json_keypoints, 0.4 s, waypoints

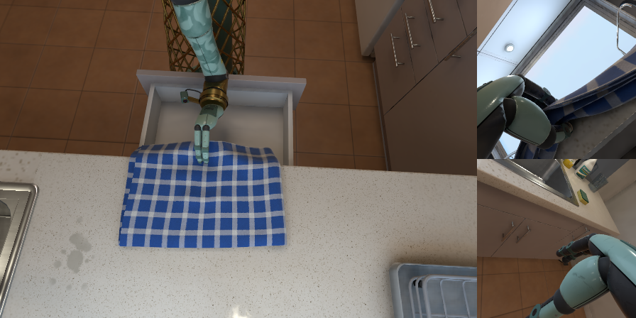R 427 5 1043, 0 0 -100, 100 0 0, 81, tips 13 -10 103, 18 89 104, 3 90 105. L 378 532 905, 60 60 -53, -38 -37 -85, 9, tips 13 -30 103, 17 -50 104, 4 -52 104. Camera 461 728 1457, -23 -24 -94, -74 67 1
{"right": {"points": [427.6, 5.0, 1162.7, 377.2, 4.8, 1042.7, 477.8, 4.9, 1042.6], "thumb": [12.6, -10.3, 103.3], "index": [17.8, 89.0, 104.3], "middle": [3.4, 89.6, 105.3]}, "left": {"points": [305.8, 460.4, 968.8, 372.4, 526.9, 893.0, 383.3, 537.6, 917.4], "thumb": [13.1, -29.8, 102.8], "index": [17.3, -50.3, 104.4], "middle": [3.6, -52.2, 104.3]}}

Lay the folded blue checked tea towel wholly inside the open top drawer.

{"right": {"points": [427.7, 5.2, 1162.5, 377.1, 4.9, 1042.6, 477.7, 5.0, 1042.4]}, "left": {"points": [303.7, 458.8, 971.2, 371.9, 527.0, 899.1, 379.5, 534.4, 916.1], "thumb": [14.3, -38.7, 100.5], "index": [17.3, -44.8, 102.3], "middle": [3.6, -48.8, 103.3]}}
